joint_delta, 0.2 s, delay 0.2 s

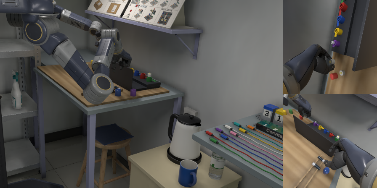R joints 42 52 -68 111 46 -76 36, 486 -56 981, 0 29 -96, 94 33 10, 20, tips 15 22 124, 15 72 125, 7 43 74, -10 40 66, -21 39 60. L joints 49 95 -110 79 68 -34 8, 641 296 936, 23 35 -91, -84 54 0, 8, tips 15 -30 124, 15 -62 125, 7 -44 65, -9 -41 57, -21 -40 52. Torso joints 579. Base. Camera -171 -1325 1368, 51 79 -34, 85 -51 8

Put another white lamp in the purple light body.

R758284370631483510463501t500500500i500499500m500501500r500500500l500500500 L382504509428504460539492t500492498i501508498m500499498r499499498l500499499 T497 B500500500
